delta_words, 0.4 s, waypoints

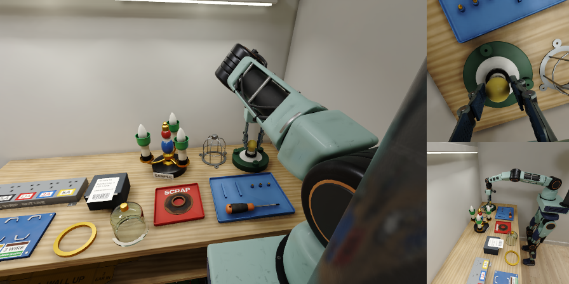R 191 479 795, 0 100 0, -100 0 -6, 49. Base. Camera 580, 1 51 86, 100 -2 0

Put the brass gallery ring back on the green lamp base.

R up 4 away 1 tipaway 0 open 13 B500500500
